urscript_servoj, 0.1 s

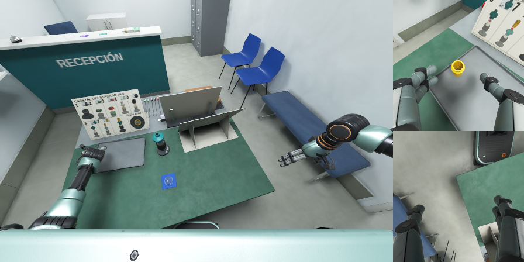R joints -17 87 116 80 -76 -63, 382 -447 288, 0 0 -100, 0 100 0, 126, tips 0 -75 146, 12 74 147, -12 74 147. L joints 5 31 70 -7 -52 153, 513 610 101, 39 58 -72, 83 -56 -1, 80, tips 0 50 146, 12 -48 147, -12 -48 147. Torso joints 860. Base. Head 0 52. Camera 128 0 834, 61 0 -79, 0 -100 0
servoj([-0.2983, 1.5234, 2.0215, 1.3969, -1.3242, -1.1055]) # right
rq_move(0) # right
set_thumb([0.000, -0.075, 0.146]) # right
set_index([0.012, 0.074, 0.147]) # right
set_middle([-0.012, 0.074, 0.147]) # right
servoj([0.0896, 0.5488, 1.2255, -0.1293, -0.8997, 2.6731]) # left
rq_move(92) # left
set_thumb([0.000, 0.050, 0.146]) # left
set_index([0.012, -0.048, 0.147]) # left
set_middle([-0.012, -0.048, 0.147]) # left
set_torso([0.860])
set_base([0.000, 0.000, 0.0000])
set_head([-0.0008, 0.9080])

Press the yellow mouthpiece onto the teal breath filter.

servoj([-0.3041, 1.5323, 2.0222, 1.4018, -1.3157, -1.1036]) # right
servoj([0.1064, 0.5418, 1.1887, -0.1398, -0.8799, 2.6751]) # left
set_thumb([0.000, 0.050, 0.145]) # left
set_base([0.000, 0.000, -0.0001])
